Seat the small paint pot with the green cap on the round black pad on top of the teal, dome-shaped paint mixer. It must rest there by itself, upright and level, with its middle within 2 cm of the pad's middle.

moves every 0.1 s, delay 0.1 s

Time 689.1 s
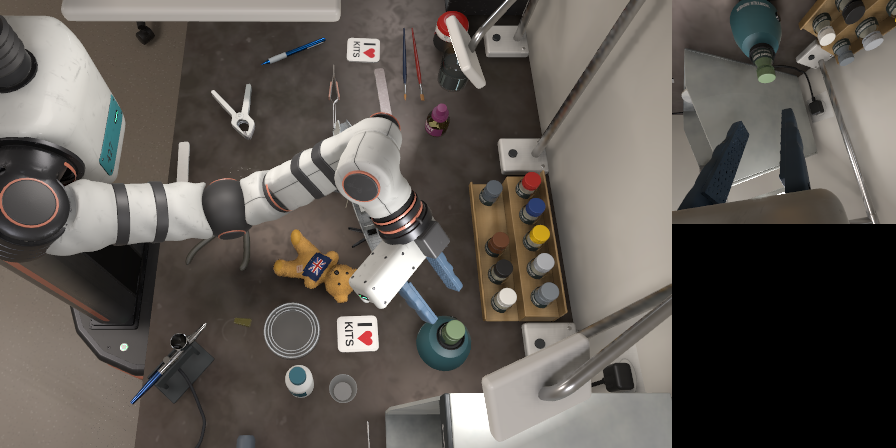C567 R540683304555570454564500576046e461688337

hold
hold
hold
hold
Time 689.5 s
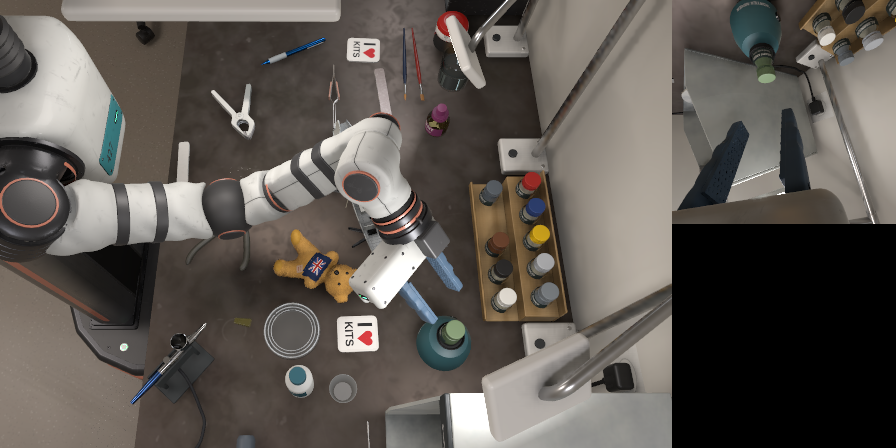C567 R540683304555570454564500576046e461688337

hold
hold
hold
hold
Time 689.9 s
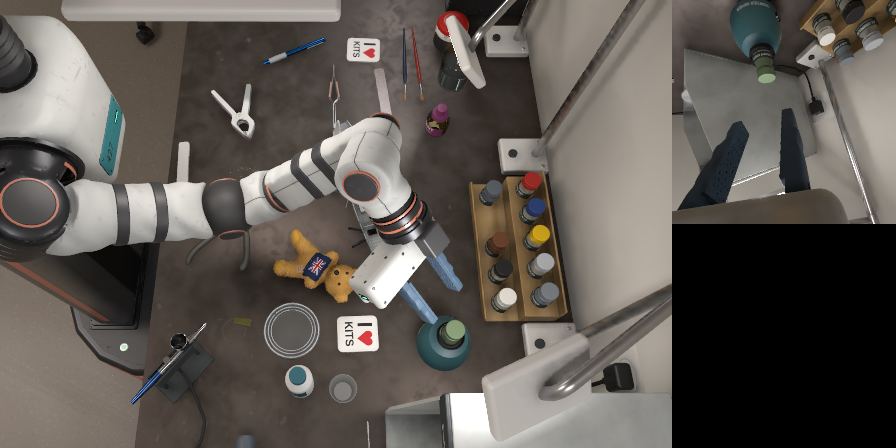C567 R540683304555570454564500576046e461688337

done
